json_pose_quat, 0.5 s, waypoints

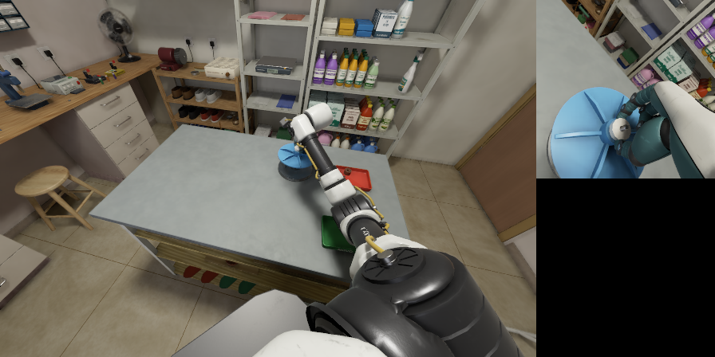R 543 -518 967, 0 0 -100, 87 -49 0, 10, tips 11 29 124, 23 65 126, 6 43 69, -10 40 61, -21 40 55. Base. Head -33 45. Camera 74 -51 1460, 57 -38 -73, -54 -84 1
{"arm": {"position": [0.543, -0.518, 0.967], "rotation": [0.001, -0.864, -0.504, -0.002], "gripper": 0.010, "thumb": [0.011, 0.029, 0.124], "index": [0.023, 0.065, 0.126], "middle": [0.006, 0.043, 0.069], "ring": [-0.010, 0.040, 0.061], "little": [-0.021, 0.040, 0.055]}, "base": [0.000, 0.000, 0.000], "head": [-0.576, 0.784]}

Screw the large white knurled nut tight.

{"arm": {"position": [0.543, -0.515, 0.968], "rotation": [0.001, -1.000, 0.026, 0.002], "gripper": 0.000, "thumb": [0.023, 0.057, 0.114], "index": [0.020, 0.038, 0.115], "middle": [0.006, 0.043, 0.064], "ring": [-0.010, 0.041, 0.057], "little": [-0.021, 0.040, 0.053]}}
